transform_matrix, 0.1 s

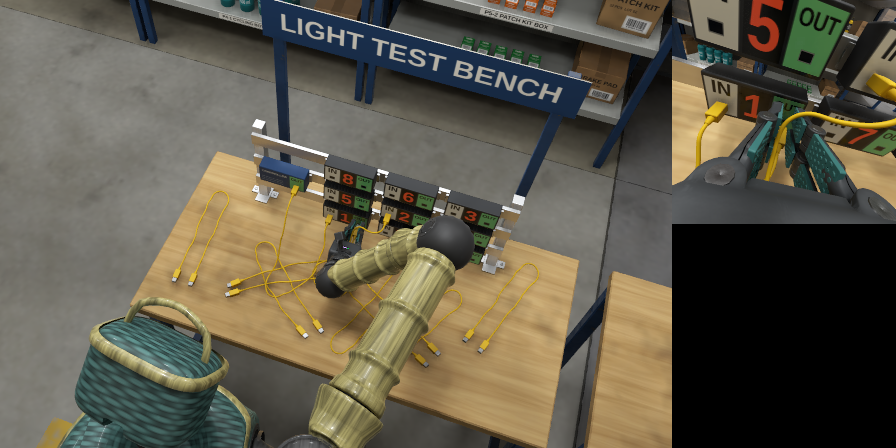R 854 -255 934, 92 -20 -32, -22 -98 0, 15. Base. Camera -191 -264 2591, 54 4 -84, 11 -99 3
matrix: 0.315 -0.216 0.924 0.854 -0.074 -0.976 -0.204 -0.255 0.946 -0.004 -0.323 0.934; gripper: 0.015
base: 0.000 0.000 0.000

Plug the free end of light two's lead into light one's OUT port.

matrix: 0.315 -0.216 0.924 0.859 -0.074 -0.976 -0.203 -0.256 0.946 -0.004 -0.323 0.934; gripper: 0.000
